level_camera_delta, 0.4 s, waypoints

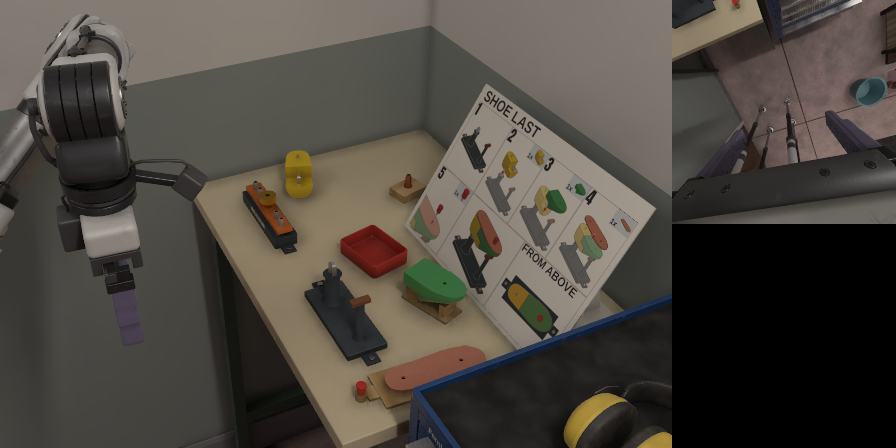R -223 566 652, 0 100 0, 33 0 -95, 110. Base. Camera 930, 0 59 81, 100 1 0

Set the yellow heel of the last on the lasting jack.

R503501502500500500500 B591515606
